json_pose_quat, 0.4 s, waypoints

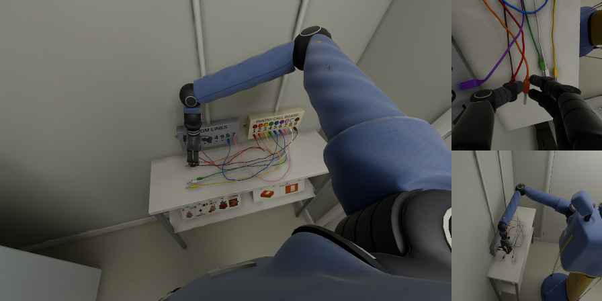R 704 -91 111, -4 11 -99, -90 43 9, 7, tips 0 -16 176, 15 14 178, -15 14 177. Base. Head -22 48. Camera 131 -35 800, 62 -25 -75, -37 -93 0
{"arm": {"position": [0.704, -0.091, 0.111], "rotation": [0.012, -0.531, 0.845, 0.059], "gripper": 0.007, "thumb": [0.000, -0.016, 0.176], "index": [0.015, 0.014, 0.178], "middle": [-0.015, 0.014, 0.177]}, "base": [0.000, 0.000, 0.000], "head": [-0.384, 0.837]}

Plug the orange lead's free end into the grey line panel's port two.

{"arm": {"position": [0.697, -0.111, 0.128], "rotation": [0.018, -0.327, 0.940, 0.096], "gripper": 0.000, "thumb": [0.000, 0.002, 0.168], "index": [0.015, -0.001, 0.171], "middle": [-0.015, 0.001, 0.172]}}
